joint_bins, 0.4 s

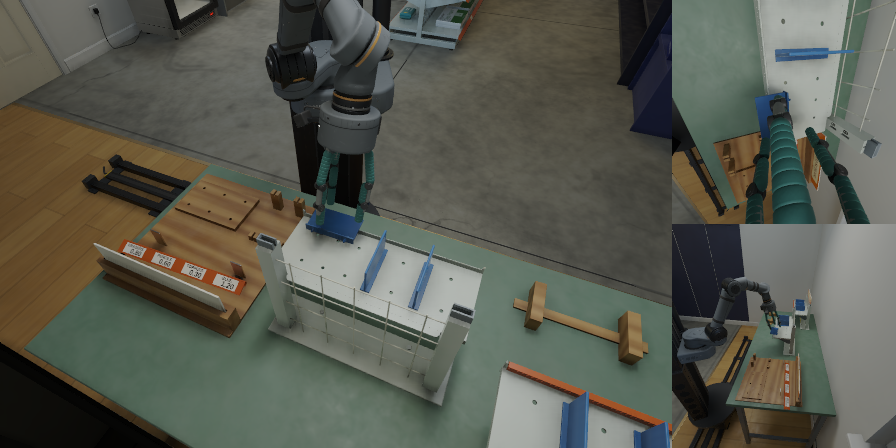R joints 30 -53 23 88 -35 70 -93, 617 24 227, 25 -15 -96, 94 26 21, 73. Torso joints 702. Base. Camera 1125 27 768, -66 -1 -75, 2 100 -3

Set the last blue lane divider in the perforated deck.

128 97 113 169 80 105 249 158 128 128 128 128
